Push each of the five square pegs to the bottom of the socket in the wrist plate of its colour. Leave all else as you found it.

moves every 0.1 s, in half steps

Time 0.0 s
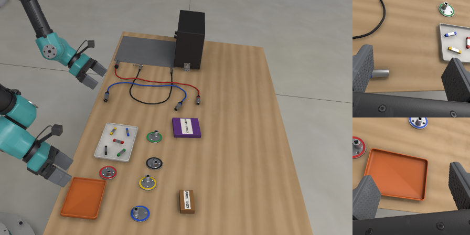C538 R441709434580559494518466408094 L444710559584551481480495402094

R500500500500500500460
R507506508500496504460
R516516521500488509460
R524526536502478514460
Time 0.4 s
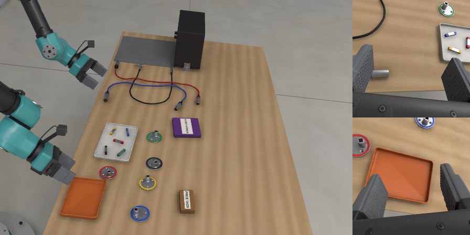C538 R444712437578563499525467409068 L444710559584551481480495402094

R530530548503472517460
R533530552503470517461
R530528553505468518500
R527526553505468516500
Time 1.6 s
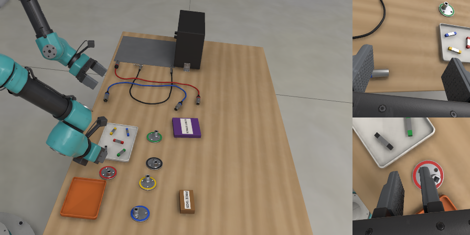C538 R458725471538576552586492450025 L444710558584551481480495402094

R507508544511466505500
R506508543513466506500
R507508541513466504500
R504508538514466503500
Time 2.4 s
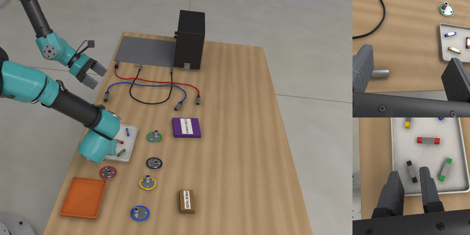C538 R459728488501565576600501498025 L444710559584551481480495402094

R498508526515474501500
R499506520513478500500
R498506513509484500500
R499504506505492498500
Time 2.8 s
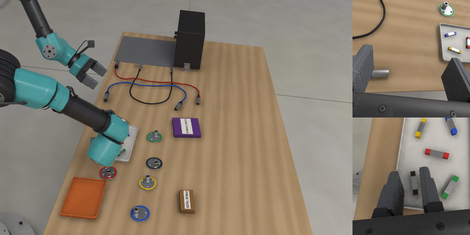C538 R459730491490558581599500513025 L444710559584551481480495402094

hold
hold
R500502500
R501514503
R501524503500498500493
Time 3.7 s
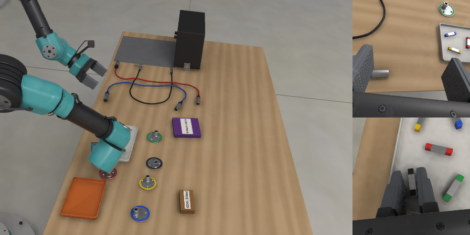C538 R459735492489558581599500514018 L444710558584551481480495402094

hold
hold
R500500500500500500482
hold
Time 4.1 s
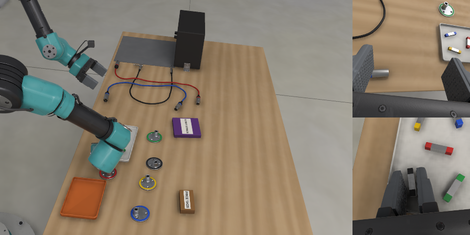C538 R459736492489558581599500514013 L444710559584551481480495402094

hold
hold
hold
hold
R500490500492500498500
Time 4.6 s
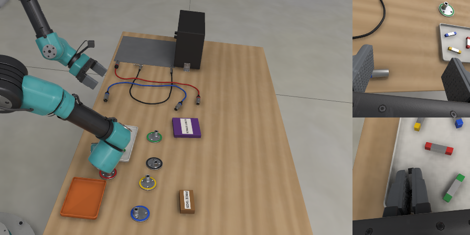C538 R459736492489558581599500514007 L444710559584551481480495402094

R502478501484498497500
R505468503474496494500
R511466501466496492500
R516466499464498491500
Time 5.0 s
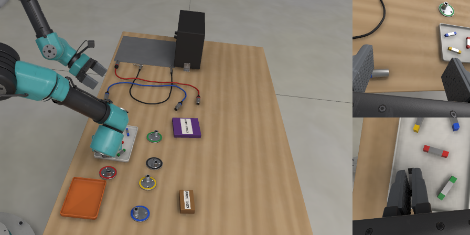C538 R460730492490572569599498516007 L444710559584551481480495402094

R523472498464498491500
R529476496464496491500
R534482494464496491500
R538488492462496490500
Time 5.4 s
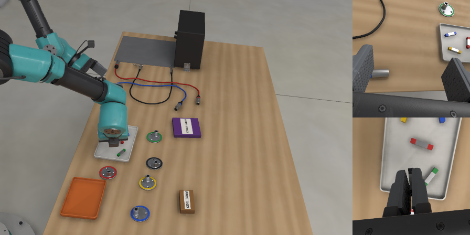C538 R466724491493588548598497519007 L444710558584551481480495402094

R539492493462496490500
R539496493464496491500
R540500491464496491500
R540502491464496491500
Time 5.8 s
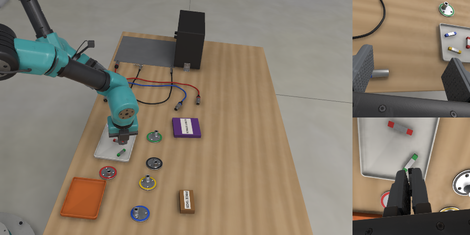C538 R475723489498597523597497523007 L444710558584551481480495402094

R543504490462498490500
R542506487462498490500
R541508489464496491500
R542508487465496490500
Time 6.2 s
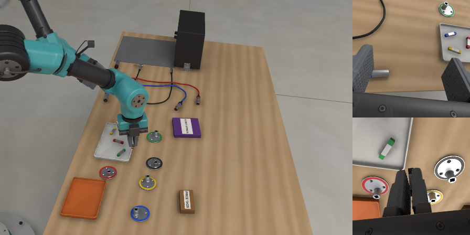C538 R484724487504600496597497526007 L444710559584551481480495402094

R542510487463496489500
R542510487462496490500
R542510487464496491500
R543510485464496491500
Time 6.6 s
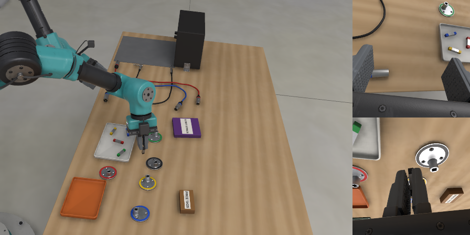C538 R493725484511595470596498529007 L444710559584551481480495402094

R543508485464496491500
R537508487466496492500
R532506489472496493500
R522504491482498496500
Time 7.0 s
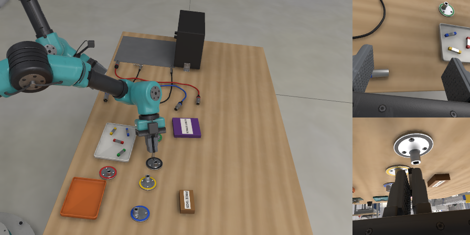C538 R501727481518584449595500532007 L444710559584551481480495402094

R513500495492500498500
R505500498
hold
hold
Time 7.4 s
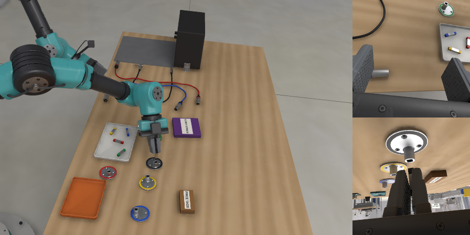C538 R503727480518582446595500532007 L444710559584551481480495402094

hold
R500502500
R500508500
R500512500498500499500
R498512499
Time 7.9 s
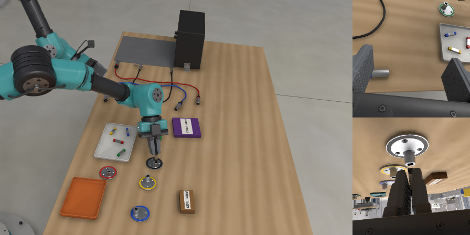C538 R503729480518582445595500532007 L444710559584551481480495402094

R498510499
R501510498
R500512500
R500512500
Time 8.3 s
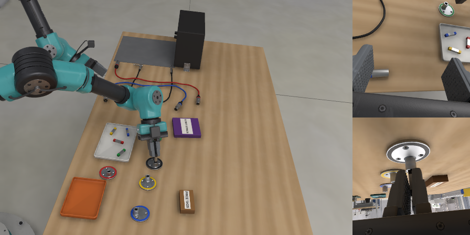C538 R503731480519582445595500532007 L444710559584551481480495402094

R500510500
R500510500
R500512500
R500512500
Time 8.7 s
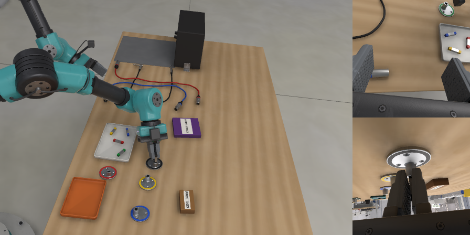C538 R503733480518582445595500532007 L444710559584551481480495402094

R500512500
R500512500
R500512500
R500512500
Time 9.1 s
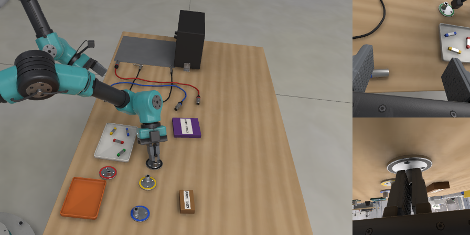C538 R503736480518582445595500532007 L444710559584551481480495402094

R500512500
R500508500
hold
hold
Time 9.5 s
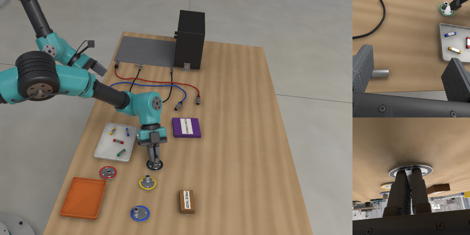C538 R503737480519582445595500532007 L444710559584551481480495402094

R501502498500500500515
hold
hold
hold
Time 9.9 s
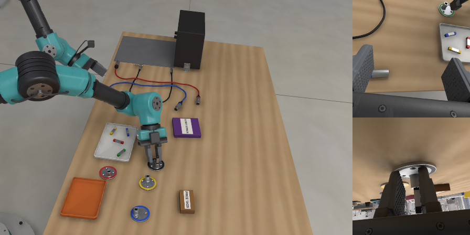C538 R503737480519582445595500532022 L444710558584551481480495402094

R501494498
R503482495
R503472490
R502472492
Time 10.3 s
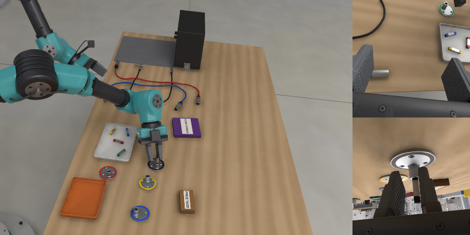C538 R503733479519582445595500532022 L444710559584551481480495402094

R503480495
hold
R501498498
hold
hold
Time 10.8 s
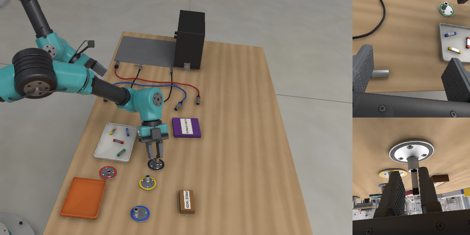C538 R503731478519582445595500532022 L444710559584551481480495402094

R505498503500506500496
R509496504502510501478
R505498503500508500500
hold
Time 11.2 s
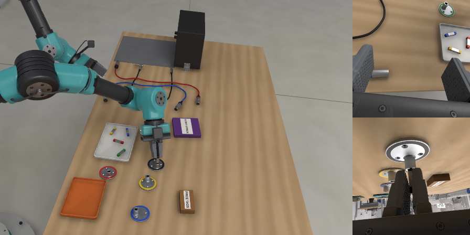C538 R504731479516582445596500527007 L444710559584551481480495402094

hold
R500500500
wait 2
R500502500
R500508500
R500512500
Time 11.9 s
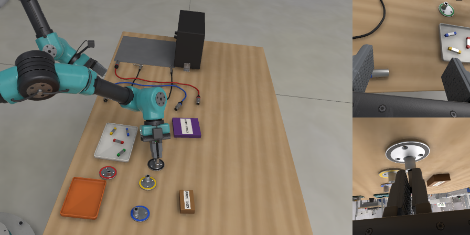C538 R504731479516581444596500527007 L444710559584551481480495402094

R500514500502500501500
R500516500
R500514500
R500516500
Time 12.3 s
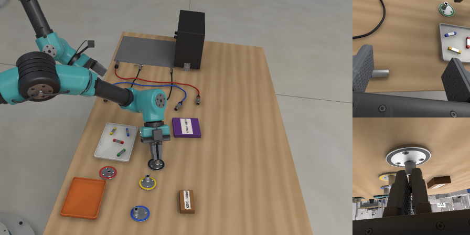C538 R505733479516581444596500527007 L444710559584551481480495402094

R500520500
R500522500
hold
R500500500
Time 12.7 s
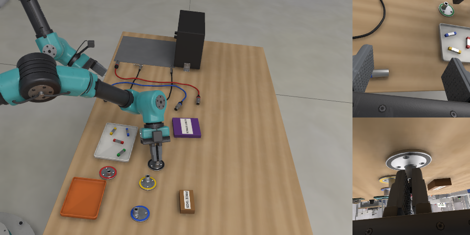C538 R504734479516581444596500527007 L444710559584551481480495402094

hold
hold
hold
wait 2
R500500500500500500513
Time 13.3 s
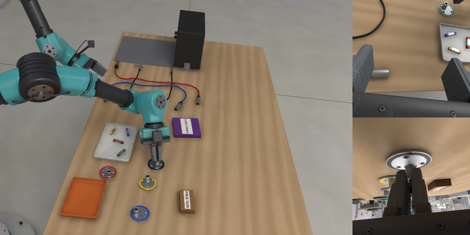C538 R504734479515582445596500527007 L444710559584551481480495402094

hold
hold
hold
R499498502502500501505
